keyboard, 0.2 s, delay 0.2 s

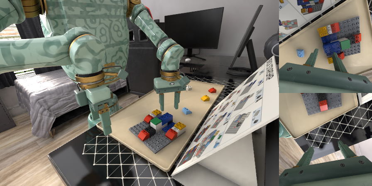R -132 236 325, -1 100 1, 60 1 -80, 80. L 99 284 471, 0 100 -1, -99 0 -13, 48. Base. Camera 372, -3 42 91, 100 7 0

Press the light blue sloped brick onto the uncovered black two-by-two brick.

L> d16 f3 w12 q16
